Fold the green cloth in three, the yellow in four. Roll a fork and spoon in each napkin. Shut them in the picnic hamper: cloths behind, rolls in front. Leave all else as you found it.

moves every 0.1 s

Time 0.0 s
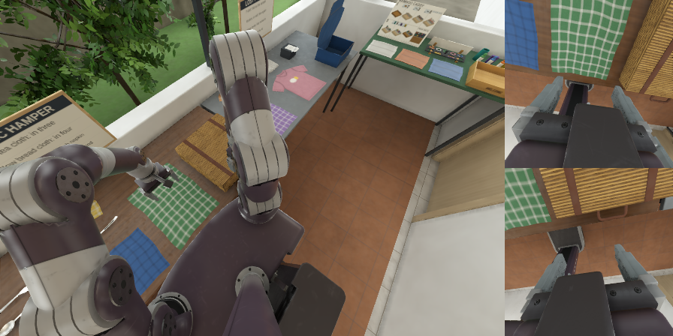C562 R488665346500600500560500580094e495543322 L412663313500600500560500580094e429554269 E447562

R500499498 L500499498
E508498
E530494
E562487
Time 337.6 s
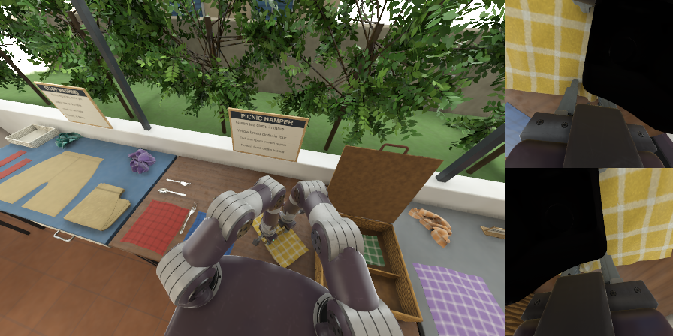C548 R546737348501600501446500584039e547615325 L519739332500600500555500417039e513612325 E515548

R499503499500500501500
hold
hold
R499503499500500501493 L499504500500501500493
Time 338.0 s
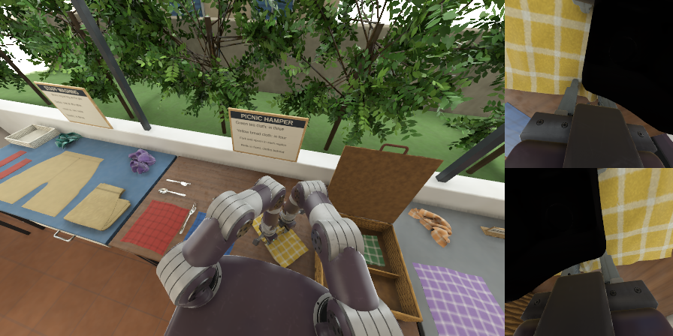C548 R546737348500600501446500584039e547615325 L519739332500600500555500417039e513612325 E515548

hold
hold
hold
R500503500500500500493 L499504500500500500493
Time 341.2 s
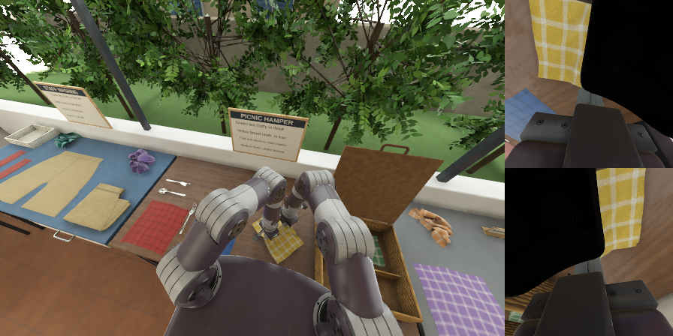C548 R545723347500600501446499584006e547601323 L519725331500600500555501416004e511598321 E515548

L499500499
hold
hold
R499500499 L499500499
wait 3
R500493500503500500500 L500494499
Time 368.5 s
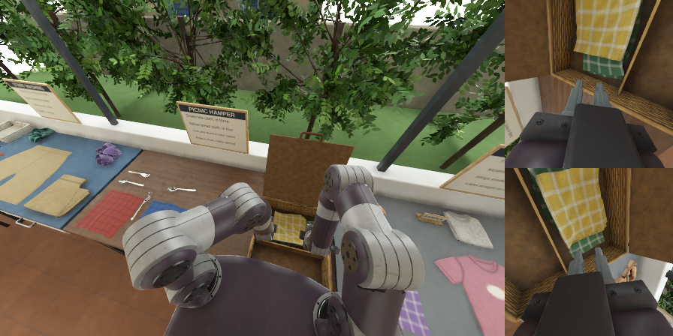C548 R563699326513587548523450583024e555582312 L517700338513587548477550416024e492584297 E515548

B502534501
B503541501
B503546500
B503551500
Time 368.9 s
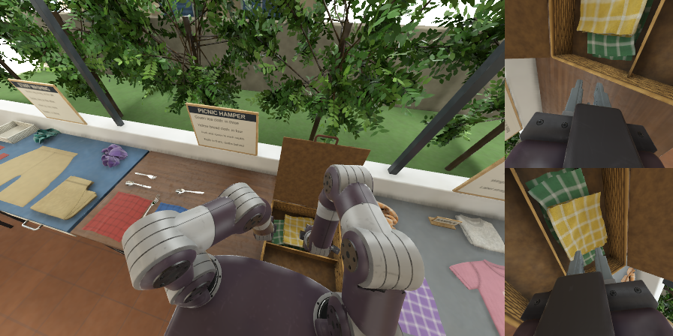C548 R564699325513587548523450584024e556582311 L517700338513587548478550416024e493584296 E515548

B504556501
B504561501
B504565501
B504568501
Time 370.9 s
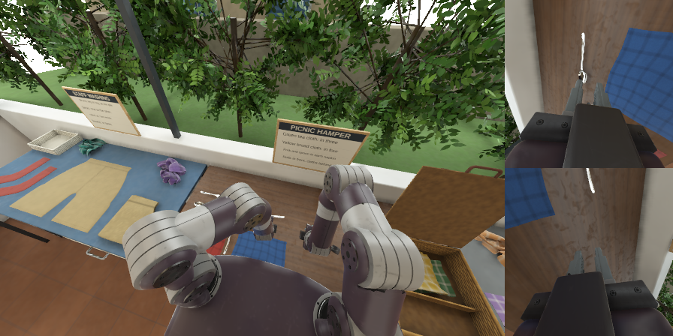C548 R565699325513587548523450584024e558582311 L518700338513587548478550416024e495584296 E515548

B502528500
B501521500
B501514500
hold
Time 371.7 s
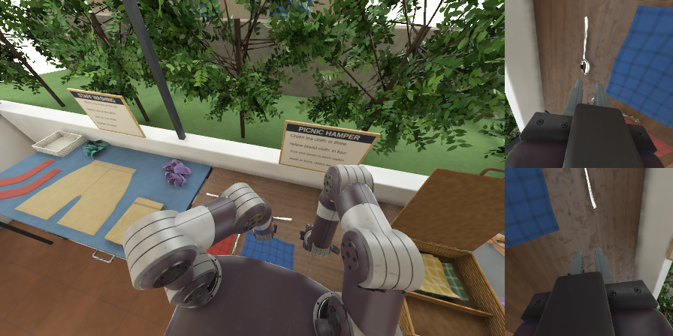C548 R564699325513587548523450584024e556582311 L518700338513587548478550416024e493584296 E515548

hold
hold
L496500499499499501500
L491503499497496502500
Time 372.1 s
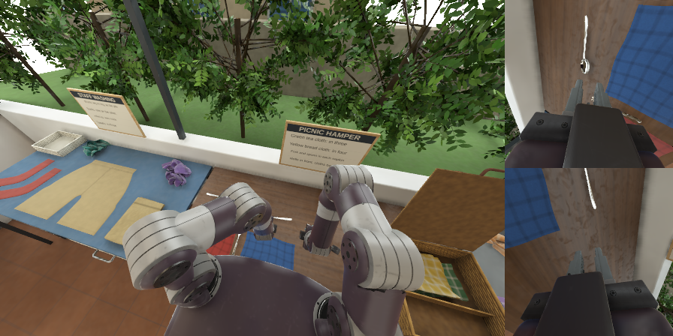C548 R564699325513587548523450584024e557582311 L517700338513587548478550416024e494584296 E515548

L484506498495492503500
L476509496493488504500
L470511493490484505500e502501513
L466513489487481505500e500501515
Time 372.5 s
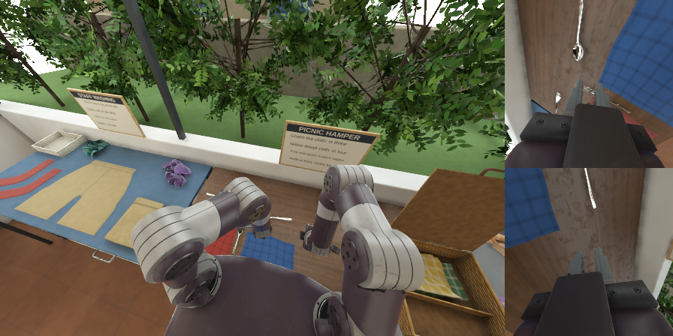C548 R564699325513587548523450584024e557582311 L508704336500592540490539409024e495584301 E515548

L466514485485478504500
Re500500500 L468514481484476503500e503502525
L473513479484474501500
L479512479485472498500
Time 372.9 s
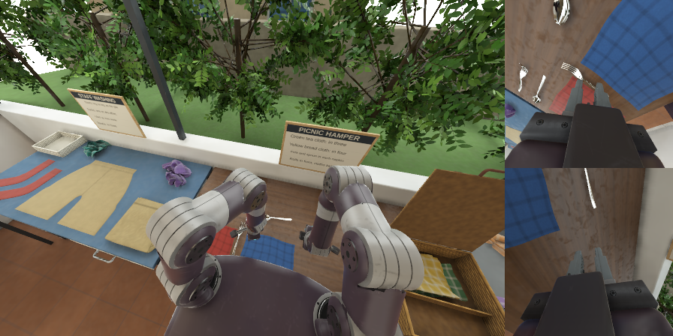C548 R564700325513587548523450584024e557583311 L496711329488598516521518404024e495586310 E515548

Re500500499 L485511482486471496500e495506529
L490511487488471494500
L494510494492470493500
L494510500495470493500
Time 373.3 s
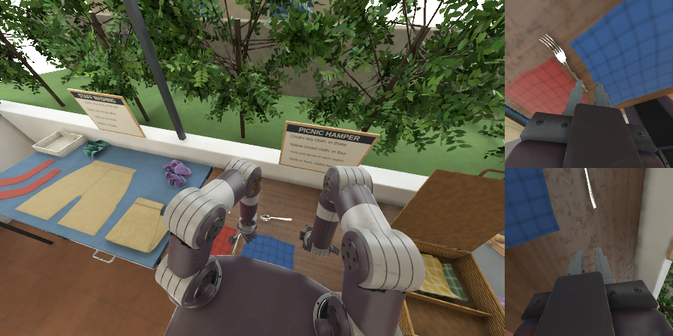C548 R564700325513587548523450584024e557583311 L491716324494600495560500420024e493589323 E515548

L493510506498472494500e483510521
L490509511501474496500
L487508513503476498500
L484508513504478500500
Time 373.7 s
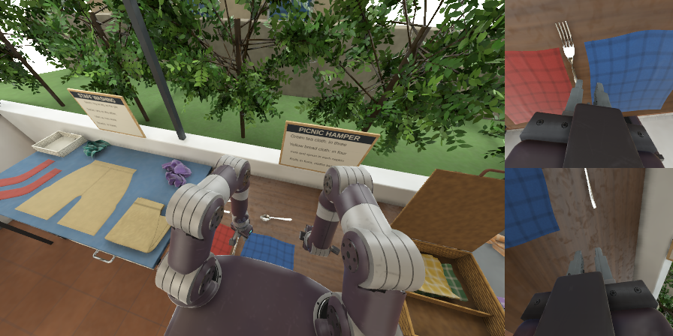C548 R564700325513587548523450584024e557583311 L487720328503600494586495449024e485592328 E515548

L483507511504482501500
L484505510504486502500e486507496
L487504507503490502500
L491502504502493502500
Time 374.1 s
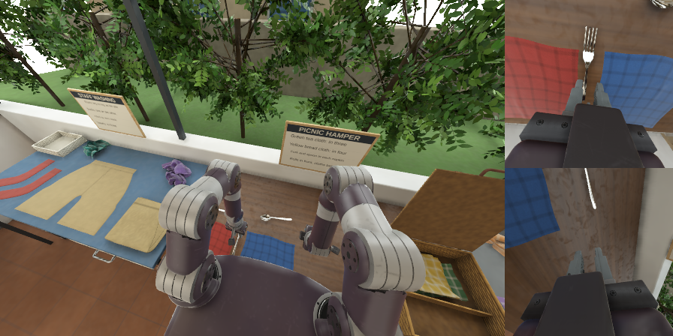C548 R564700325513587548523450584024e557582311 L481723333501600499595498469024e479595327 E515548

L496500502
hold
hold
L500499499
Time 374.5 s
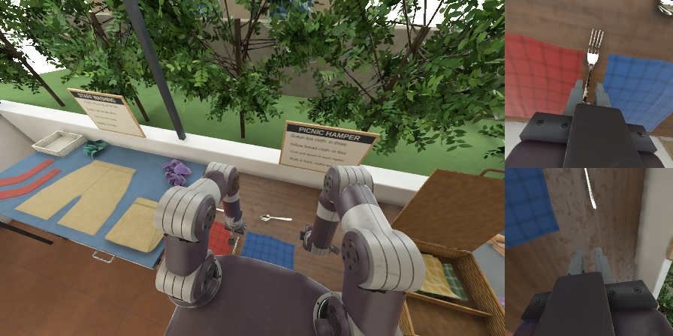C548 R564700325513587548523450584024e557582311 L480723333500600500596500471024e478596325 E515548

hold
L500499499500499500500
hold
hold
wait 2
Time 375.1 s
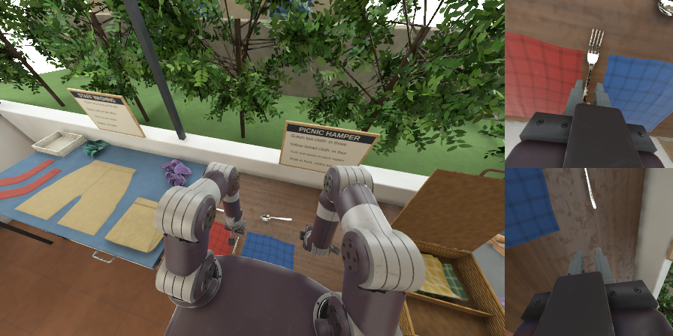C548 R564700325513587548523450584024e557582311 L480723333500600500596500472024e478596325 E515548

R495502505498499501500 L500500499
R489506511494498503500
R482511520491496505500 L499501499
R476514526488494507500 L499502499
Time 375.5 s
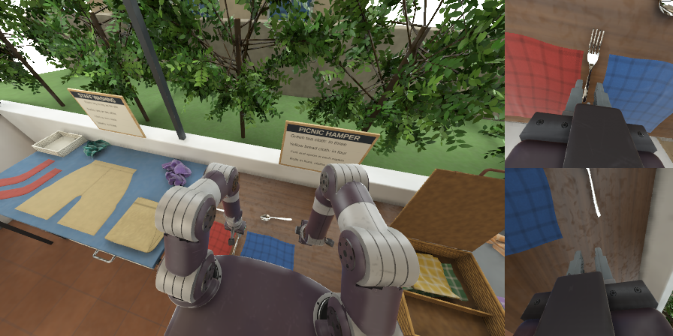C548 R559703331507591540522460589024e555582312 L480723333500600500596500472024e478596325 E515548

R473515529487494506500 L500503499
R472515530487494504500 L500502500
R472516531488494503500 L500502499
R473515530490495501500 L500502499
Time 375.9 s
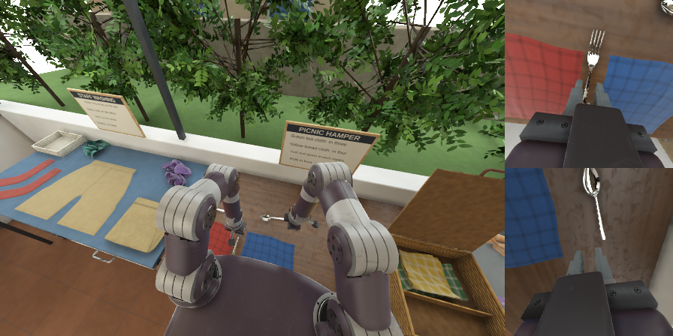C548 R548710344500597523515478596024e549586317 L480725333500600500596500472024e478597325 E515548

R479512523492496500500 L500502499
R482509517494496502500 L500502499
R487508514495497501500 L500501498
R488508514495497500508 L500501498500500500508
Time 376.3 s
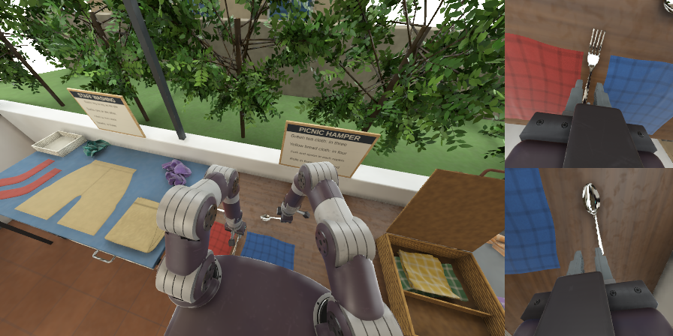C548 R541715352498599513511487599024e545591322 L480725333500600500596499472024e478598325 E515548

R486512516494498499500 L500502499
R483516518494498499500 L500503499
R483519516494498499500 L500503499
R486519514495498499500 L500503499
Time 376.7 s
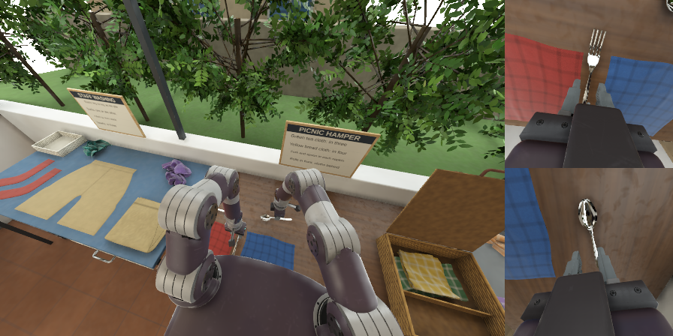C548 R535722359500600504507496600032e541602325 L480727333501600500596499472032e478600325 E515548

R490516510496498500500 L500502499
R494511506497498500500 L501501499
hold
R500501500
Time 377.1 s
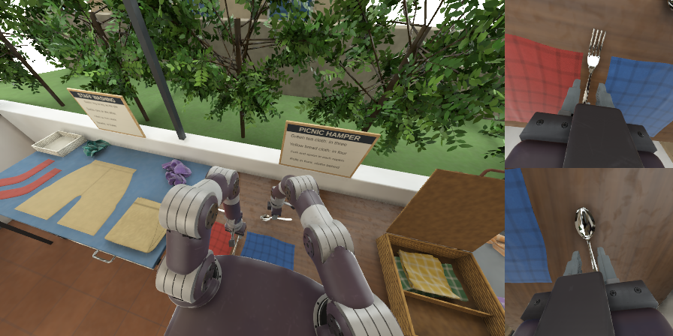C548 R533726362501600500505500600032e539610325 L480728333501600500596499472032e478601325 E515548

hold
L500500499
hold
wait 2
R501499498 L501499498
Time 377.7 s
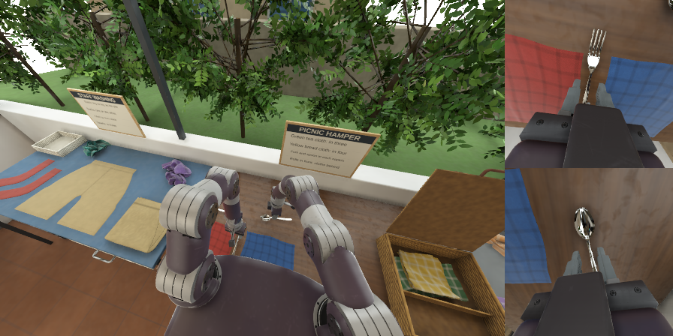C548 R533726362501600500505500600032e539611325 L480728333501600500596499472032e478601325 E515548

L501499497
R501499498 L501499498
hold
hold
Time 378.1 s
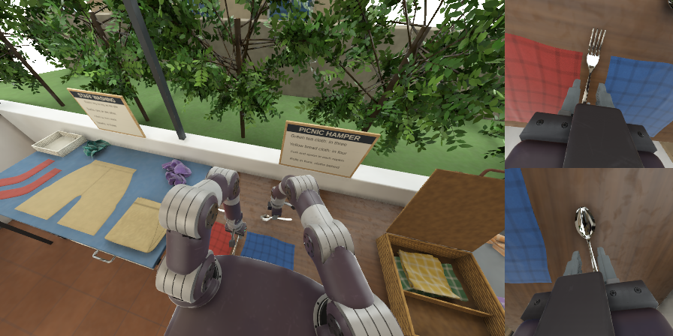C548 R533726362501600500505500600032e539610325 L480728333501600500596499472032e478601325 E515548

hold
R501505499 L500505497500500500496
R502512499500500500492 L500512496500500500490
R503517499 L499517495
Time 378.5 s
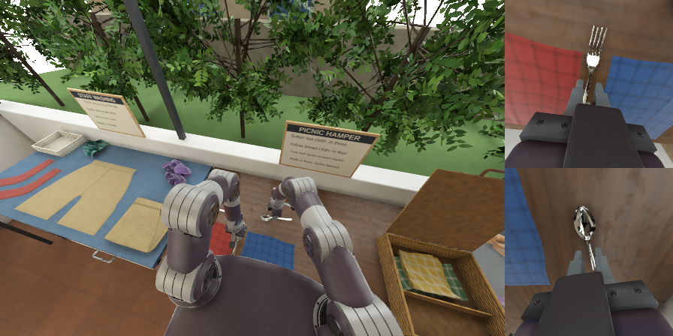C548 R533730362501600500505500600024e539613326 L480731332501600499596499472022e478603325 E515548

R503518499 L499518495
R502517498 L499516496
R500515498 L500513497
R500510499 L500509498
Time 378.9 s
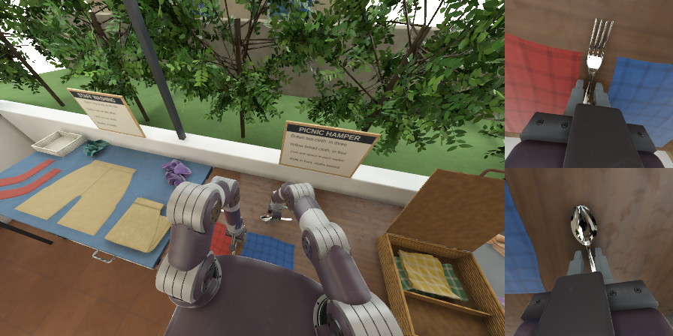C548 R534737362501600499505500600024e540620325 L480738331500600499596499472022e478610324 E515548

R500506499 L500506498
hold
R500500499
hold
hold
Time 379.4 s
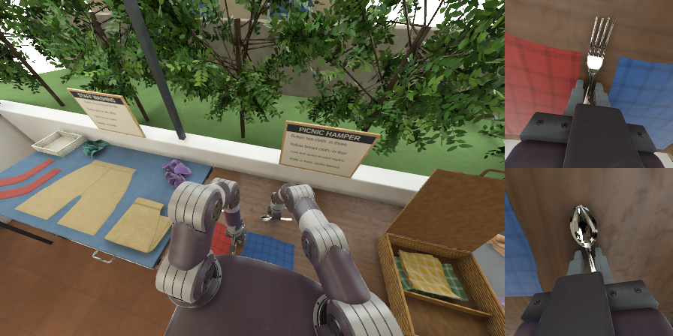C548 R534738362501600500505500600024e540622325 L479739331501600499596499472022e478612323 E515548

R500499499500500501476 L500499499501500500478
hold
R501499499
hold
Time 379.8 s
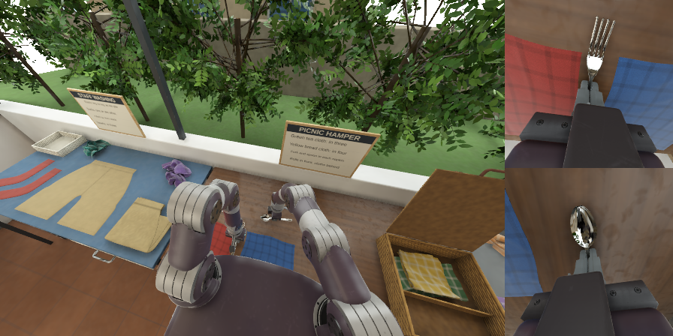C548 R534738362500600500505500600006e540622325 L479739331501600500596499472007e477612322 E515548

hold
L501499499
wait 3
R500494499 L500494499
R500488499 L500487499
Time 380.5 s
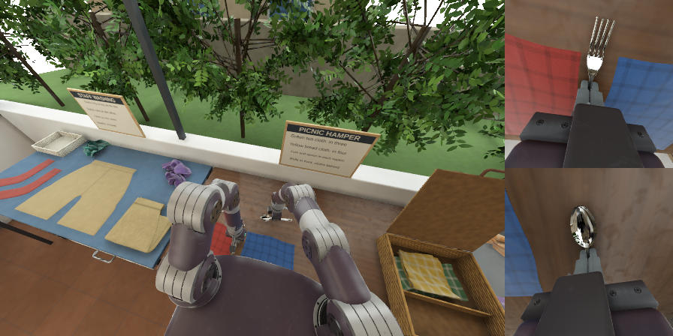C548 R534737362500600500505500600006e540622325 L480739331501600500596499472007e477611322 E515548

R500483498 L500483499
R500482497 L500482499500501501500
R499483496500501499500 L500482499500505501500
R499486493 L499483498499509500500
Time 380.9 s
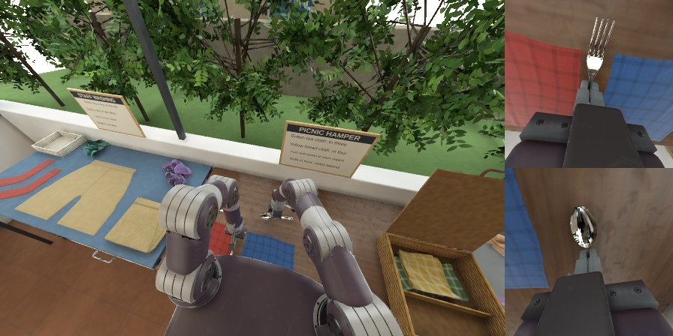C548 R534731361500600500506500600006e540614325 L479731331500600500595500469007e477605321 E515548

R497488487500502500500 L498485498500514500500
R495488480 L497486498500517500500
R494489474500502500500 L496487497500519500500
R493491471500503500500 L496489497500519500500
